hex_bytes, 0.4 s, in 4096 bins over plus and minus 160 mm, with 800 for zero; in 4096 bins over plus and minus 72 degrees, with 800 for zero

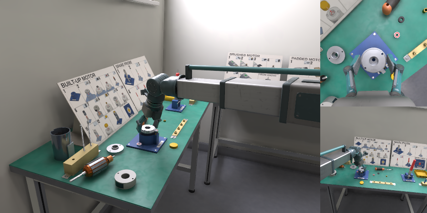R -45 424 881, -20 92 35, 86 0 51, 68. Base. Camera 500, 1 35 94, 100 -2 0

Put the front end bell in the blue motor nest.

7D37FF8608028017F962C800800800
